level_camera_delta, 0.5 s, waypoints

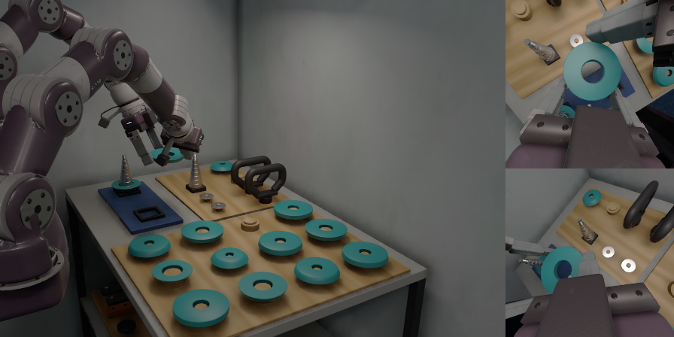R -168 414 1286, 5 68 73, 97 15 -21, 0. L -263 423 1299, 40 91 -8, -19 -1 -98, 82. Base. Camera 579, 0 33 94, 100 -1 0

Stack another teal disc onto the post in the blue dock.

R385490575501480503500 L398490561500481499496 B500500500
